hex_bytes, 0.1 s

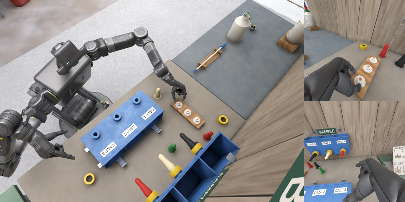R -302 796 195, 59 77 26, 41 0 -91, 72, tips 15 -12 123, 15 106 124, 6 44 75, -10 40 67, -21 39 60. L 220 1087 564, 10 77 -63, -99 0 -16, 22, tips 15 -21 125, 16 -72 126, 6 -43 74, -10 -40 66, -22 -39 60. Base. Camera 1150, 4 89 45, 100 -4 0

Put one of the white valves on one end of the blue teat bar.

7FD8058018008008004118008008008008008008008008008008008008008008008057FF84F800800800C6E800800800800800800800800800800800800800800800800800800
